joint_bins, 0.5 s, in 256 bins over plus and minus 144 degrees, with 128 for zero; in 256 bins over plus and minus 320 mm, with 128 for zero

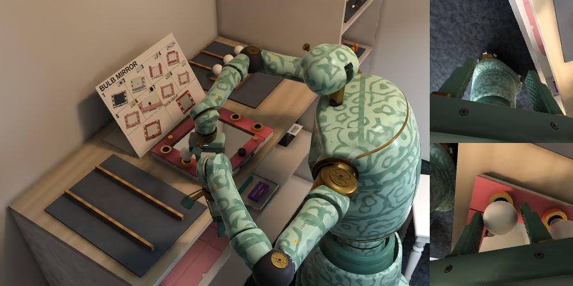R joints 118 4 -100 83 -107 99 -51, 523 40 868, -1 1 -100, 99 13 -1, 52. L joints 121 73 -87 127 146 -124 -52, 425 315 929, 1 0 -100, 49 -87 1, 72. Torso joints 172. Base. Camera 172 1141 2029, 21 -70 -68, -97 -24 -5

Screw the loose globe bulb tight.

130 127 125 128 132 125 77 121 128 128 128 128 128 128 128 167 128 128 128 128
